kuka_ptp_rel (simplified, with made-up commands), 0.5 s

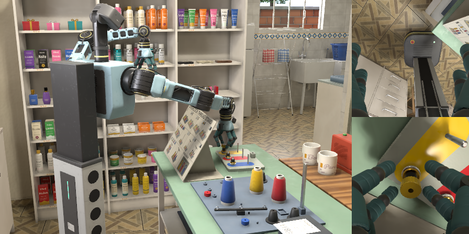R joints 67 34 -78 52 76 -78 108, 591 -302 63, 0 0 -100, -2 -100 0, 33, tips 19 -25 131, 19 25 131, -19 24 131, -19 -24 131. L joints 129 34 -107 89 -59 97 -38, 472 147 417, 0 0 -100, 0 -100 0, 112, tips 19 66 131, 19 -66 131, -19 -66 131, -19 66 131. Torso joints 736. Base. Camera -1008 -1306 672, 75 62 -24, 64 -77 -1

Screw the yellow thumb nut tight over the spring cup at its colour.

R: PTP_REL {A1 1.06, A2 2.83, A3 -3.20, A4 4.26, A5 2.08, A6 0.79, A7 -59.10}
R: GRIP(33.2)
L: PTP_REL {A1 0.04, A2 -0.07, A3 0.04, A4 -0.19, A5 0.05, A6 0.13, A7 -0.09}
SET_torso({t1 -1.0})
